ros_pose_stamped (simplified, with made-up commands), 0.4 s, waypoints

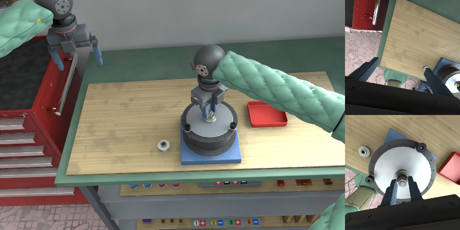R 675 -334 172, 0 0 -100, 57 -82 0, 26. L 809 43 323, 0 0 -100, 0 -100 0, 110. Camera 57 -214 930, 64 0 -77, -10 -99 -8
right_pose: {position: {x: 0.6746, y: -0.3342, z: 0.1724}, orientation: {x: 0.954, y: 0.301, z: -0.002, w: 0.002}}
right_gripper: {position: 0.0263}
left_pose: {position: {x: 0.8094, y: 0.0434, z: 0.3230}, orientation: {x: -1.000, y: 0.000, z: 0.001, w: 0.001}}
left_gripper: {position: 0.1100}

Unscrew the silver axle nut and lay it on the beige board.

right_pose: {position: {x: 0.6745, y: -0.3337, z: 0.1730}, orientation: {x: 0.992, y: -0.124, z: 0.000, w: 0.002}}
left_pose: {position: {x: 0.8096, y: 0.0431, z: 0.3228}, orientation: {x: -1.000, y: 0.000, z: 0.000, w: 0.000}}
